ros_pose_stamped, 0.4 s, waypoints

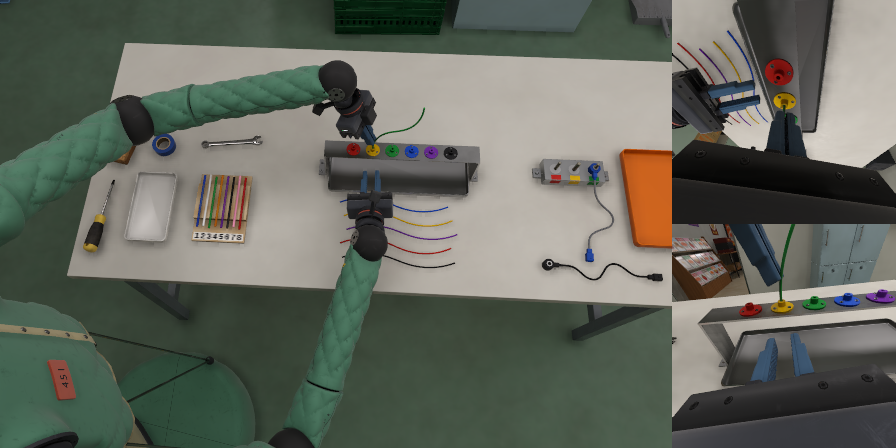R 894 82 886, 63 74 -24, 78 -62 13, 20. L 932 140 956, 21 -36 -91, 87 50 0, 2. Camera 464 -369 2114, 21 30 -93, 80 -60 -1
right_pose: {position: {x: 0.8936, y: 0.0825, z: 0.8857}, orientation: {x: -0.691, y: -0.379, z: -0.575, w: 0.219}}
right_gripper: {position: 0.0202}
left_pose: {position: {x: 0.9317, y: 0.1404, z: 0.9559}, orientation: {x: 0.491, y: 0.844, z: -0.106, w: 0.187}}
left_gripper: {position: 0.0020}

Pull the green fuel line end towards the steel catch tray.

right_pose: {position: {x: 0.9168, y: 0.1076, z: 0.8815}, orientation: {x: -0.628, y: -0.399, z: -0.637, w: 0.202}}
left_pose: {position: {x: 0.9309, y: 0.1397, z: 0.9363}, orientation: {x: 0.492, y: 0.847, z: -0.100, w: 0.174}}
left_gripper: {position: 0.0000}
